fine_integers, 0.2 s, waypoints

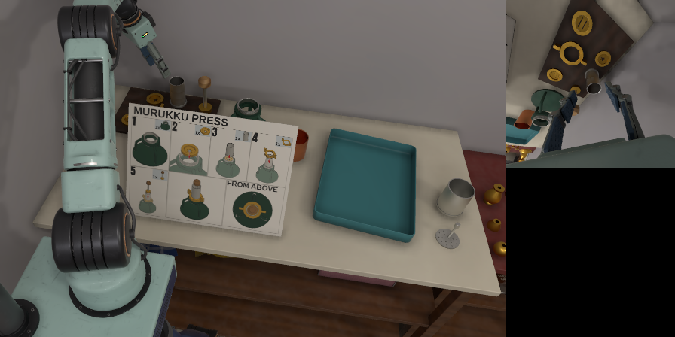R 730 111 191, 25 -23 -94, 66 75 -1, 67. Base. Camera -319 -268 964, 67 4 -75, 13 -99 6
72965,11130,19071,9841,26343,-1826,6680,0,0,0

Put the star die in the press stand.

75218,13387,14870,10199,25894,-2020,6680,4,2,0
